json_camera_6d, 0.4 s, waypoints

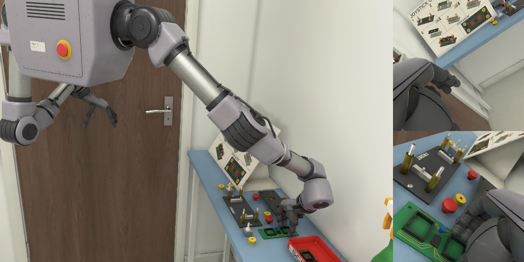R 301 326 1120, -6 93 36, -23 -36 90, 38, tips 15 20 125, 23 73 126, 5 73 125, -11 40 66, -27 38 59. L -400 -25 1379, -6 94 34, -94 7 -34, 96, tips 15 12 123, 26 -105 124, 5 -106 125, -16 -106 122, -40 -102 103. Base. Camera 1484, 6 -94 -34
{"right": {"position": [0.301, 0.326, 1.120], "rotation": [-0.972, 0.028, -0.234, -0.228, -0.362, 0.904], "gripper": 0.038, "thumb": [0.015, 0.020, 0.125], "index": [0.023, 0.073, 0.126], "middle": [0.005, 0.073, 0.125], "ring": [-0.011, 0.040, 0.066], "little": [-0.027, 0.038, 0.059]}, "left": {"position": [-0.400, -0.025, 1.379], "rotation": [0.343, 0.334, -0.878, -0.938, 0.066, -0.342], "gripper": 0.096, "thumb": [0.015, 0.012, 0.123], "index": [0.026, -0.105, 0.124], "middle": [0.005, -0.106, 0.125], "ring": [-0.016, -0.106, 0.122], "little": [-0.040, -0.102, 0.103]}, "base": [0.000, 0.000, 0.000]}

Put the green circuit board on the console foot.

{"right": {"position": [0.301, 0.327, 1.121], "rotation": [-0.972, 0.029, -0.232, -0.227, -0.359, 0.905], "gripper": 0.030, "thumb": [0.015, 0.025, 0.125], "index": [0.023, 0.068, 0.125], "middle": [0.005, 0.068, 0.125], "ring": [-0.011, 0.040, 0.066], "little": [-0.027, 0.038, 0.058]}, "left": {"position": [-0.400, -0.026, 1.379], "rotation": [0.343, 0.334, -0.878, -0.938, 0.066, -0.342], "gripper": 0.096, "thumb": [0.015, 0.012, 0.123], "index": [0.026, -0.105, 0.124], "middle": [0.005, -0.106, 0.125], "ring": [-0.016, -0.106, 0.122], "little": [-0.040, -0.102, 0.103]}, "base": [0.000, 0.000, 0.000]}
